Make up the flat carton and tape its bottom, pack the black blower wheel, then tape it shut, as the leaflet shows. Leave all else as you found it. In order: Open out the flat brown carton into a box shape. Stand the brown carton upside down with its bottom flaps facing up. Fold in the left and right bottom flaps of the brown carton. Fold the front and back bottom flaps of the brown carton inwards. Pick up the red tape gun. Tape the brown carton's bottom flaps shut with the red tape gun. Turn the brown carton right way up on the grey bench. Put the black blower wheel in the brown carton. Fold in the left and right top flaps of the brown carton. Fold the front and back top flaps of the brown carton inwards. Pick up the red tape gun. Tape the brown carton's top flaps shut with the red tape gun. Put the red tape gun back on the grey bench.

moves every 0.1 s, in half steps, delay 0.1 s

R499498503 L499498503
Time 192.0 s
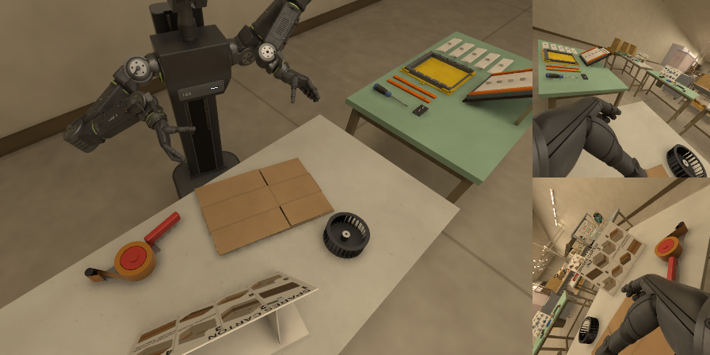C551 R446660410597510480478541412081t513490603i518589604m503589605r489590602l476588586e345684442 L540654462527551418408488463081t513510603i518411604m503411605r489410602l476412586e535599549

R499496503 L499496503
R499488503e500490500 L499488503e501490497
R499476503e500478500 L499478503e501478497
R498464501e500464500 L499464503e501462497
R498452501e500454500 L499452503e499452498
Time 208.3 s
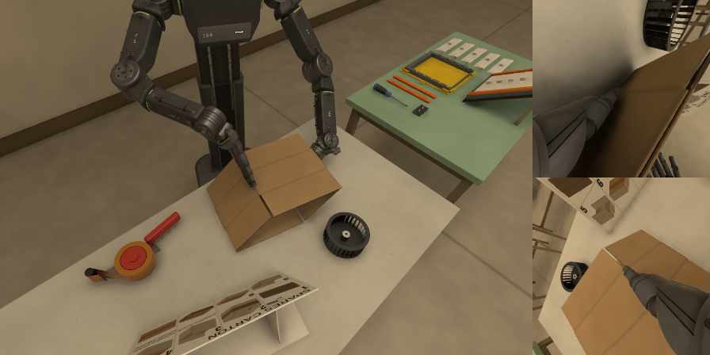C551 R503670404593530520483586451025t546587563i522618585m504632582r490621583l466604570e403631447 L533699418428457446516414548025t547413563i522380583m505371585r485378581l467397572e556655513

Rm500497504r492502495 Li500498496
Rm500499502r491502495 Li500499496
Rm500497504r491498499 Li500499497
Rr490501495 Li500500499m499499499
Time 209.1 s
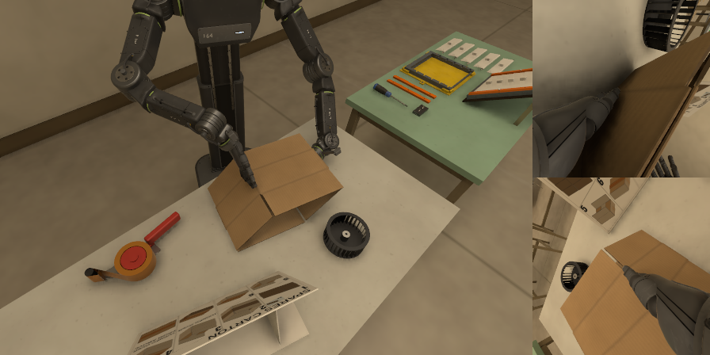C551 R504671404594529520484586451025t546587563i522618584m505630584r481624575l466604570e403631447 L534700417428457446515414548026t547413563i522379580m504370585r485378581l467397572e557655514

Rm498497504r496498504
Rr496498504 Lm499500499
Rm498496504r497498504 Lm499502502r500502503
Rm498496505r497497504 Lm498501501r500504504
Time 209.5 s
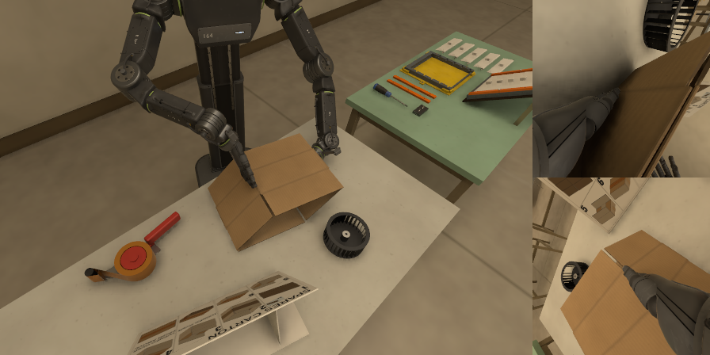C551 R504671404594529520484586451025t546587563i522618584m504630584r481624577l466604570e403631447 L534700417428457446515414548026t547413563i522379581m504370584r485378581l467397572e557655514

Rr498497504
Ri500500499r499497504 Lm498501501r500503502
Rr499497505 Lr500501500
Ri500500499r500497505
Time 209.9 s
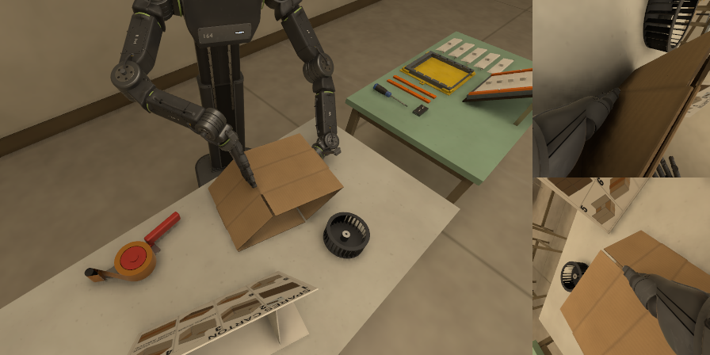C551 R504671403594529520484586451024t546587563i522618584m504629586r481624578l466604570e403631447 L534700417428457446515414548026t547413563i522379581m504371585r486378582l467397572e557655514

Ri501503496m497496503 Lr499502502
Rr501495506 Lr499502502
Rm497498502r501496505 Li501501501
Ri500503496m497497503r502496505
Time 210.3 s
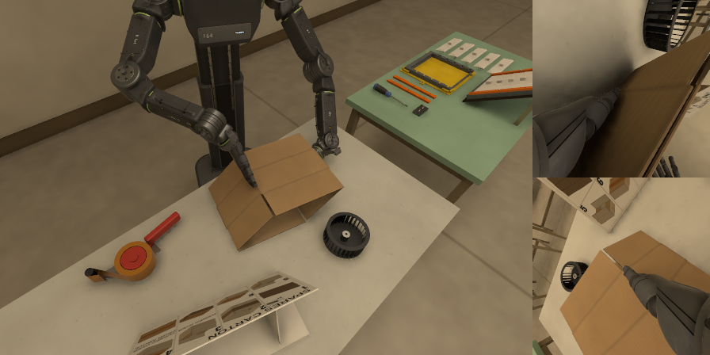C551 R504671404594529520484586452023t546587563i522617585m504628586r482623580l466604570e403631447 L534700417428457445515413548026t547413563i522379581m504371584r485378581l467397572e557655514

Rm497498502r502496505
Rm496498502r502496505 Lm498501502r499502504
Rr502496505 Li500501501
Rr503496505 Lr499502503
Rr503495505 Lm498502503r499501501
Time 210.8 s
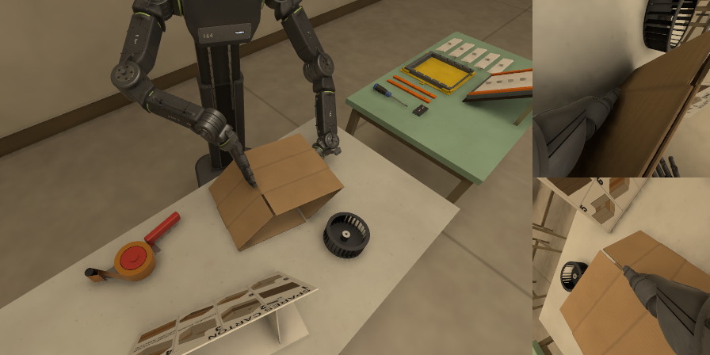C551 R504671404594529520484586452023t546587563i522618585m505628587r483623580l466604570e403631447 L534700417428458445515413548026t547413563i523379581m504371585r485378582l467397572e557655514

Rr503494506 Li500501501
Rm495499502
R496496501e496498501 L494494499498502501500m498501501
R470476491m495499501e476490500 L494492499502502496500
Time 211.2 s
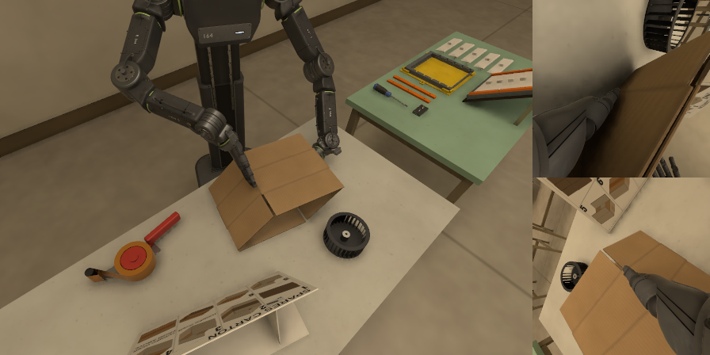C551 R504671404594529520484586452023t546587563i522618585m505628587r486622581l466604570e403631447 L534700418428458445514413548025t547413563i523380581m504371586r485379583l467397572e557655514

R441456477m495499500e454478500 L494486499505502489500e525482505
R414446467 L494478499509500482500i500499500e544468511
R400446459m502503496r499503497 L494468502512500472500
R393454457m504504495r498504496 L492460503516500463500m501500499r501499498
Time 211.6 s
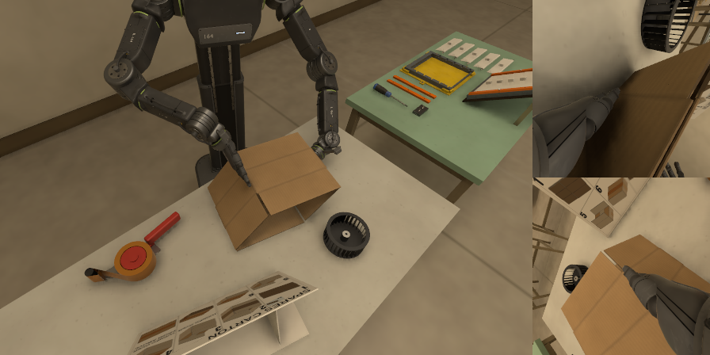C551 R497667400594527520485587453022t546587563i522618584m500625590r487617586l466604570e397629447 L534699417425463445510412545025t547413563i523380582m502372587r484380584l467397572e561653515

R392466455 L494454502518500456500m502499499r501498497
R391482453r499502498 L493448500521500452500i500499499
R390498452 L493446500522500451500
R390510452m500499500 L496442501520500455500
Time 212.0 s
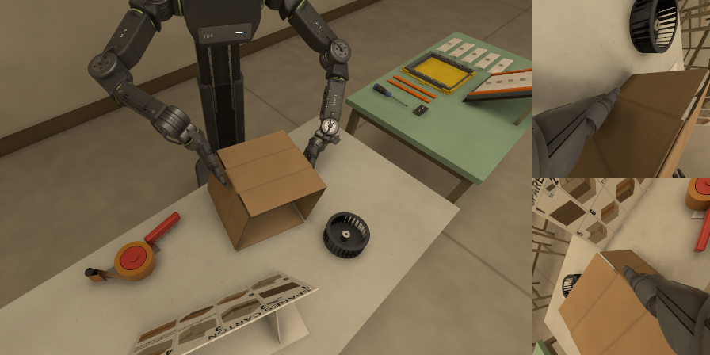C551 R480661393594527521486587453023t546587563i522618584m503626589r485621582l466604570e388626449 L532693416420486442490407536026t547413563i523379581m504371586r486381585l467397572e572640516

R389522455m500503496 L501442504518500459500m500499499
R392534455m500503496 L506440505515500465500
R404536462 L509444506511500473500
R434528475 L509460503508500483500m500499499
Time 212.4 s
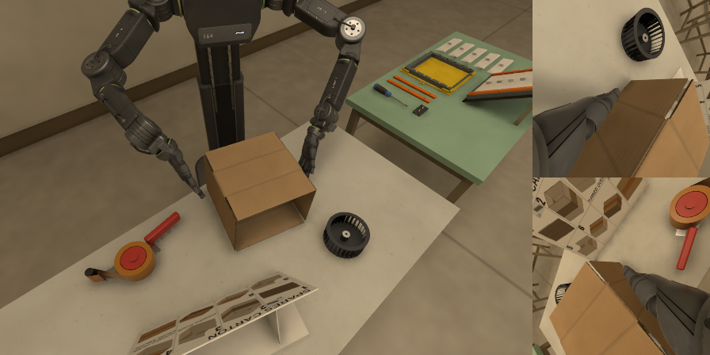C551 R462663385594526521486587453022t546587563i522618584m504626590r485622582l466604570e382626451 L531685417419510442469409527026t547413563i523378580m504370585r486381585l467397572e578616507

Ri500500499
hold
L501496502
Ri501503496
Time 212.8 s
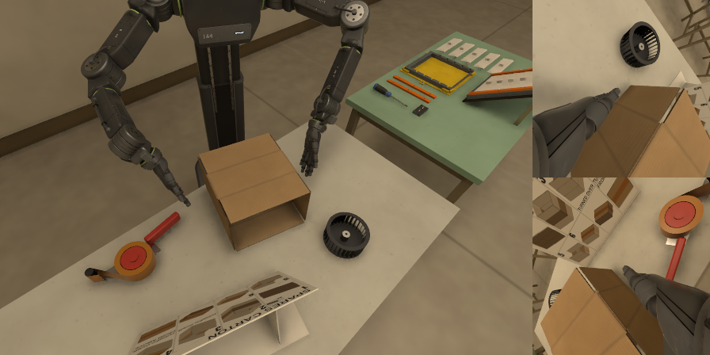C551 R454667382594526521486587453022t546587563i522617586m504626589r485622582l466604570e382628452 L532680417421518442462411524027t547413563i523378580m504370584r486381585l467397572e577605504

hold
Rm500499500
Ri500503496m500503496
R499496506m500503496 L499496503
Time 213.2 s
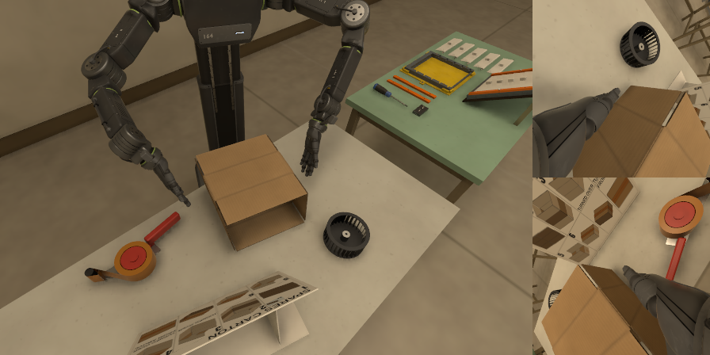C551 R454667382594526521486587453022t546587563i523618585m504626590r485622582l466604570e382628452 L533680417420518442462411524027t547413563i523378580m504370584r486381585l467397572e577604503

hold
hold
hold
hold
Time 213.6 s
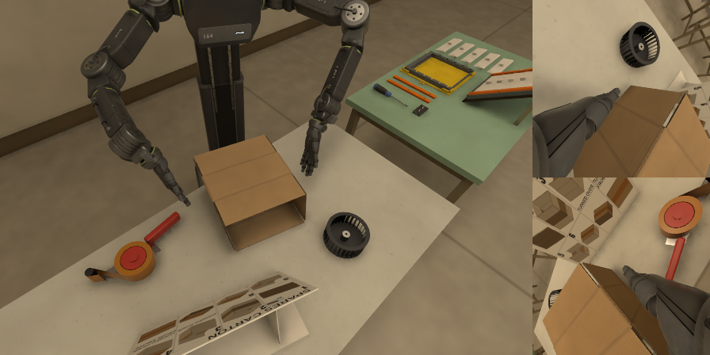C551 R454667382594526521486587453022t546587563i522618585m504626589r485622582l466604570e381627452 L533680417420518442462411524027t547413563i523378580m504370584r486381585l467397572e577604503

R500522517473498489500e475516520 L486514512475500485500
R501546530448496477500e455544548 L474528522451500471500
R499566544426494470500 L462540533431500460500e497564507
R497570548419494466500 L457542537424498455500e496600519
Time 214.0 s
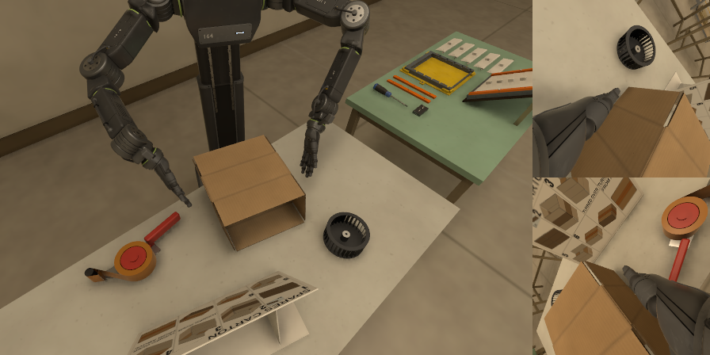C551 R455670383595524519490582444022t546587563i522618585m504626589r485622582l466604570e378630455 L531682418421518441457416532027t547413563i523378580m504370584r486381585l467397572e577605503

R497572548416496465500 L458544538421498452500e492630534
R497574546415496464500 L463546538421496452500e478636532
R496578544416498465500 L464548536421496452500e461628517
R493580543416500465500 L463546538421496455500e443616502
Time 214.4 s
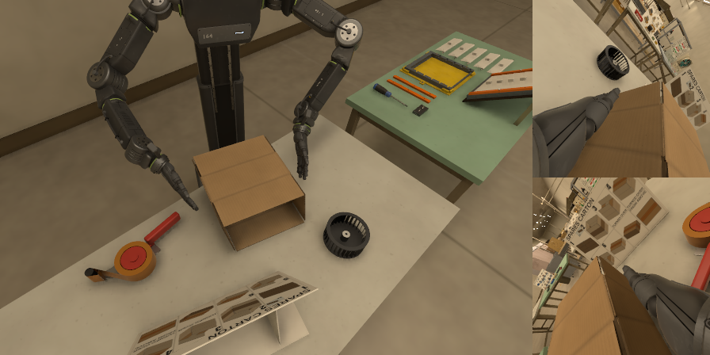C551 R455679390598515516505554416023t546587563i522618584m504626589r485622582l466604570e375646468 L525688422425512435441445559027t547413563i523378580m504370584r486381585l467397572e576622507

R496576544425502469500 L458542531430498461500
R506566544438500472500 L453538523441498467500
R523550540458500480500m500499500 L450530508461498478500
R538534535m500503496 L451522495478498489500
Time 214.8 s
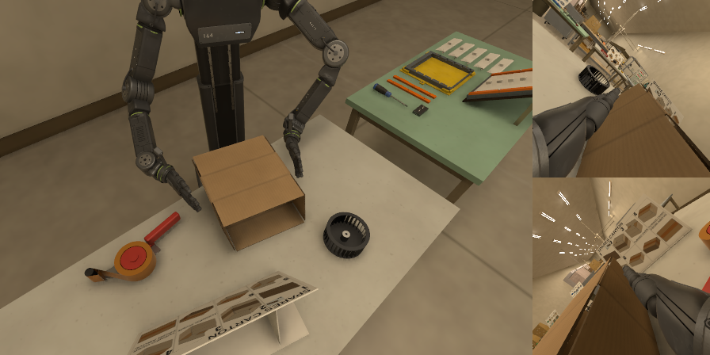C551 R455691397599503514514508401023t546587563i522618584m504626589r485622582l466604570e391665481 L519695427427502431431493572027t547413563i523378580m504370584r486381585l467397572e567638507

R546520529m500503496 L451516485
R547510526 L453510481496500498500
R540498523499500498500 L457500483
R534484521i500500499 L464484486
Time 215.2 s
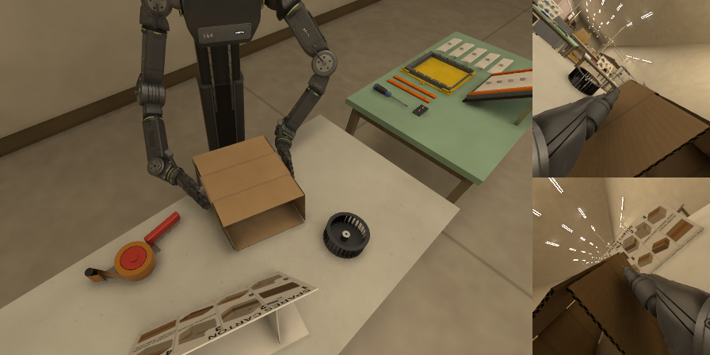C551 R461696401599499514514497401023t546587563i522618584m504626589r485622582l466604570e399668484 L511699425428499431431503572027t547413563i523378580m504370584r486381585l467397572e559645504

R523460513i500502497 L477460491
R516438509m500502497 L487438495
R507422507i501502496 L492420498t499499500m500501502e537454494
R505414507m501497503r500499501 L493414500r501500499
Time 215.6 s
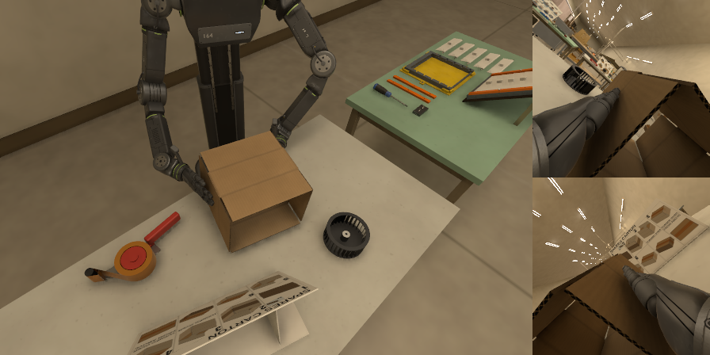C551 R465693403599499513513497401025t546587563i522619583m503629585r485623581l466604570e398670487 L507696423429499430430504571028t547413563i523377579m504369583r485378582l467397572e559644503

R505412507i501501497m501499500 L493410500i500502502r501500499
R506414505i501501497m501497502e453480488 L494414502t501500500m500502502r501500498
R506436505i501501497m501499500r501498502 L496436501r501500498
R505462507i501501497m501497502r501497503 L496462501i500504504r501500498
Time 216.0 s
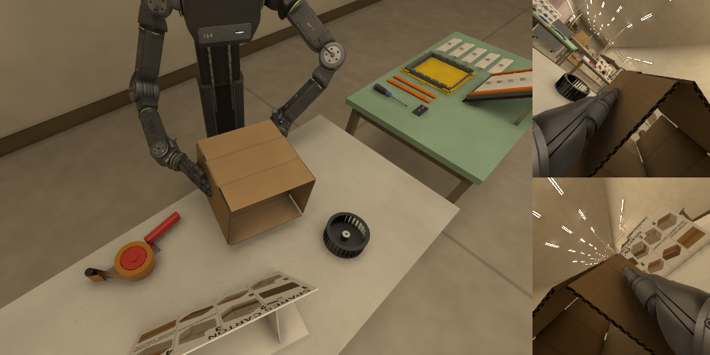C551 R465679403599499512512497401026t546587563i522620582m503630585r485623580l466604570e390668488 L507682423429500429429503571027t547412562i522377578m504369583r485378582l467397572e565637503

Ri501501497m501498499 Lt499500501m500505505r501500498
Ri501501496m501496502 Lt500501501r501500498
Ri500499498m501498500 Lt500500501i500505505r501500497
Ri500500497m501498499 Li500505506r501499496
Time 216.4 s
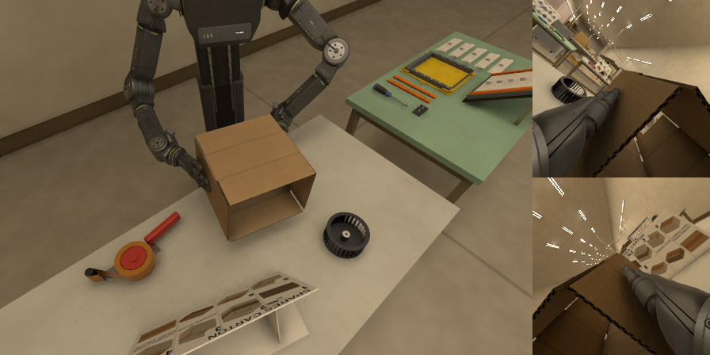C551 R465674403599499512512497401026t546587563i523621581m504631583r485623579l466604570e387667488 L507677423429499430430503571026t547413562i522378579m504370583r485378582l467397572e567634503

Rm500498501 L494496502i500505506r501500497
Rr500497504 Lt501500499i500504504m500504505
Rt501500500i500499501m500498504 Lt500500499i500504504r500501502
Ri500499502 Lm500505505
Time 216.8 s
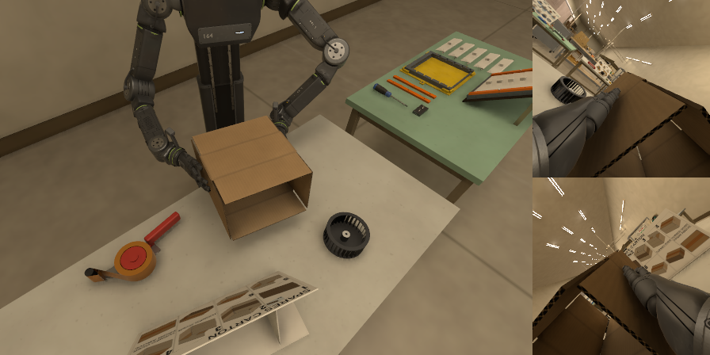C551 R465674404599499512512497401027t546587562i523622576m504631580r485623579l466604570e387667488 L507677423429499430430504571026t547413563i522380581m504370584r486378579l467397572e567634503

Rt499500500i500499503m500497505r500496506 Lt499500500m500505505r499501503
R505492504t500500501r500495506e503492493 L496490501m500505506e498490494
R505478504i500498504m500496505e503478493 L496476501i501504505m500505506e498476494
R505458504m500496506r500496505e503462493 L494456499r500501502e499458496
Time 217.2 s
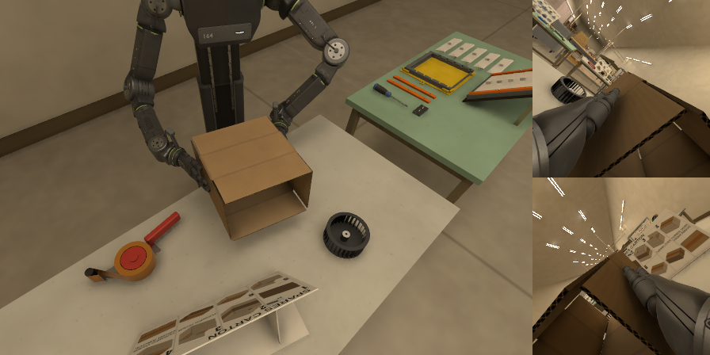C551 R465674403599499512512497401027t546588562i523622577m504631581r485624580l466604570e387667488 L507677423429499430430504571025t547413562i522380581m503370584r485378580l467397572e567634503

R503440505r501495505e500448493 L493440500e501446497
R505430507i500498503m500496506r501494506e497440492 L493430500i502503503m501506506e503438498
R505434507t500500499i500498504e500440493 L494434502m501506507r500502502e501438497
R506438505i500498504m500495506e503442493 L494438502e499440496
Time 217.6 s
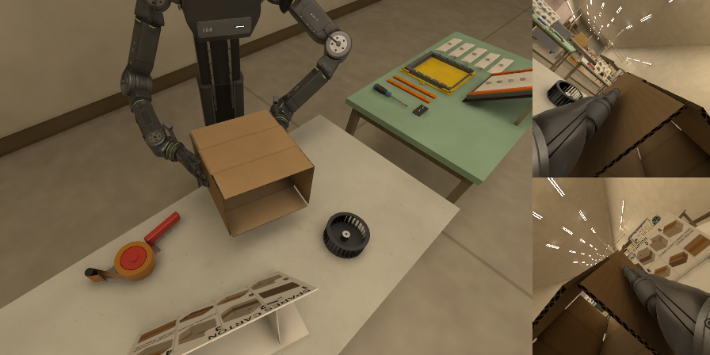C551 R465666403599499512512497401027t547587563i523622578m504631583r485622581l466604570e386660487 L507669423429499429429504571025t547413562i522380582m503371585r485377581l467397572e568627503

R506446505m500494507e508446494 L494446502i501502503e497444495
R506458505e514450495 L493458500m501506507e492452496
Ri500497504m501494507r501495505 Lr499502503
Rm501494507r501495505
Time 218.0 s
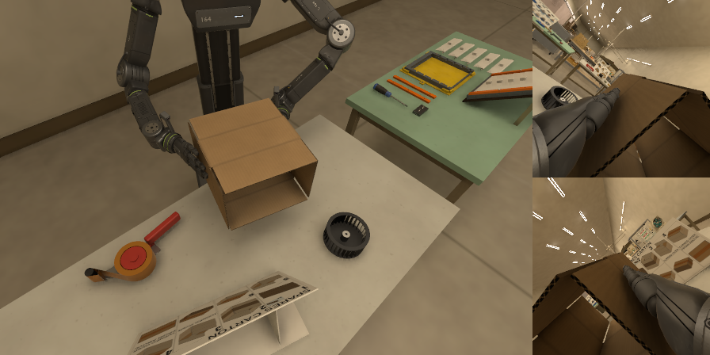C551 R465657403599499512512497401026t546587562i523622580m503630584r485621582l466604570e386651487 L507660423429499429429504571026t547413562i523379581m503370584r485378581l467397572e568618503

Rr501495506 Lm501507507
Ri499497503 Lr499501501
Li501502502m502507507r500501502
Rr500496505 Li501503503
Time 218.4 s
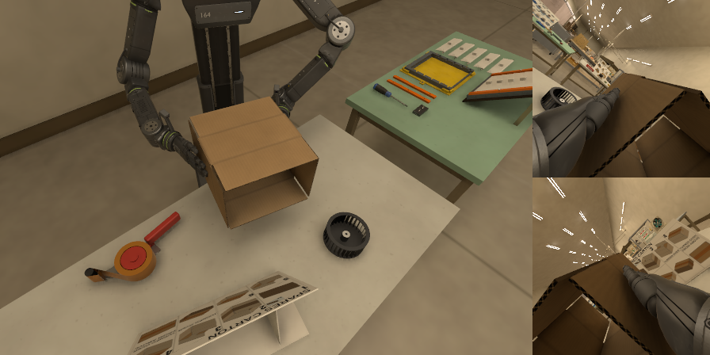C551 R465656403599499511511497401025t546587562i523621581m504630585r485621582l466604570e387649488 L507660423429499429429504570026t547413562i523379581m503370585r485378582l467397572e567617503

Ri500498502m500495505r500496504 Li501503503
Li501502502m501508508r500503503
Ri500498502 Li500503502r499502502 B500499501
Rm501494506 Li500503503r499502502 B500498503
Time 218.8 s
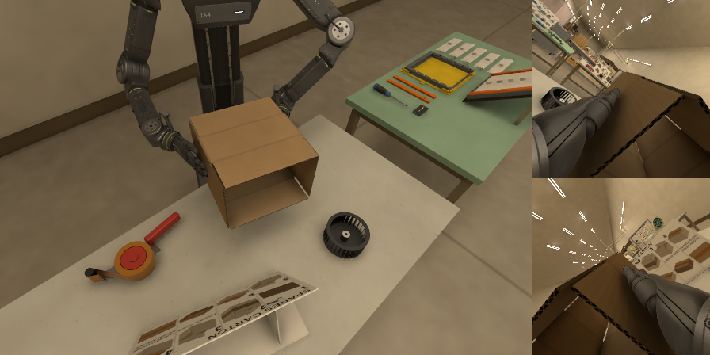C551 R465656403599499511511497401025t546587562i522620582m504629586r485621583l466604570e387649488 L507660423430499429429504570026t547413562i523379581m504370585r485378582l467397572e567617503

Rr500497503 Lr499501501 B500497505
B500496507
Rr500497502 Li500503503m501507508 B501495509
Ri500499501r501497502 Lr499501500 B501493511
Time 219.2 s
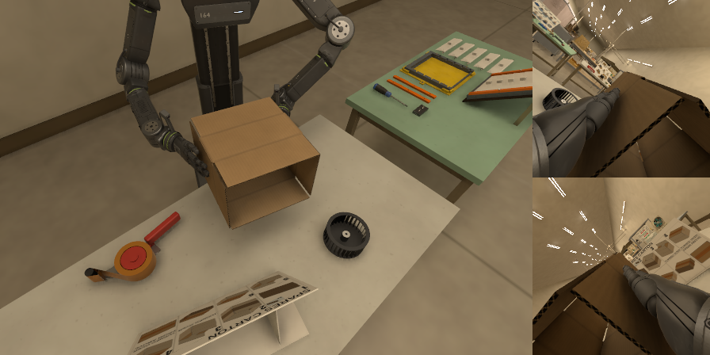C551 R466656403599499512512497401024t546587562i522620582m504628586r485620584l466604570e386649487 L508660424431499428428504569025t547413562i523380581m504371585r485379583l467397572e567616505

Rm500495505r501498501 Lr500501500 B501492512
Ri500499500r501498501 Li500504504m501507507r500501499 B501491513
Rr500498500 Lm501508508r500501499 B501491515
Ri499499501m500495505r500499499 Lm501508507r500500498 B501490516
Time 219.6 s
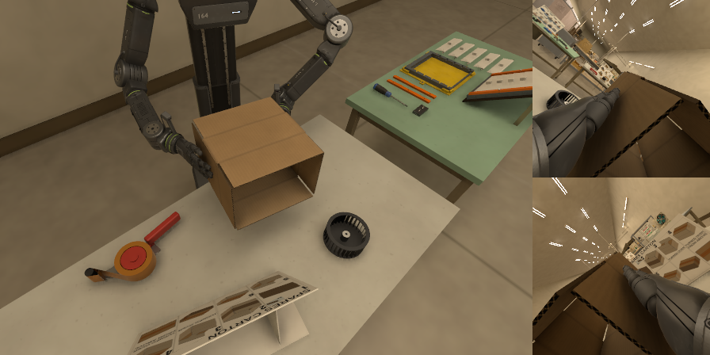C551 R468656402599499516516497401024t546587562i523620582m504629586r485621583l466604570e386649483 L509660424433499426426504567025t547413562i523380581m504371586r485379583l467397572e565616507

Ri499500500r500499499 Li500504504m501507507r499499497 B501490517
Ri500501500r500498500 Lr499498496 B501489517
Ri500500501r500501498 Lr499497495 B501489518
Rr500498502 Lr500497494 B501489518
